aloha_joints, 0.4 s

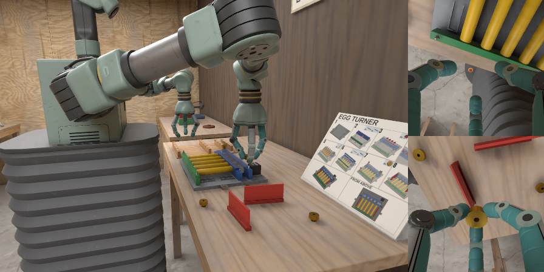R joints 112 37 -111 113 -104 92 -90, 447 -169 182, 0 0 -100, 69 -72 0, 20, tips 0 -17 146, 16 9 146, -16 10 146. L joints 89 68 -81 135 -125 118 -12, 340 302 163, 0 0 -100, 78 -63 0, 54, tips 0 35 147, 31 -18 147, -31 -18 147. Torso joints 409. Base. Camera 171 -808 387, 22 95 -21, 97 -23 -2
[1.549, 1.188, -1.413, 2.359, -2.174, 2.063, -0.204, 0.38, 0.000, 0.035, 0.147, 0.031, -0.018, 0.147, -0.031, -0.018, 0.147, 1.958, 0.652, -1.935, 1.974, -1.811, 1.611, -1.578, 0.14, 0.000, -0.017, 0.146, 0.016, 0.009, 0.146, -0.016, 0.010, 0.146, 0.409, 0.000, 0.000, 0.000]

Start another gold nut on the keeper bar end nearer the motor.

[1.549, 1.189, -1.413, 2.360, -2.174, 2.062, -0.204, 0.38, 0.000, 0.035, 0.147, 0.030, -0.018, 0.146, -0.030, -0.018, 0.147, 1.907, 0.406, -1.895, 2.054, -1.808, 1.503, -2.034, 0.04, 0.000, -0.002, 0.139, -0.002, -0.002, 0.135, 0.003, -0.001, 0.135, 0.409, 0.000, 0.000, 0.000]
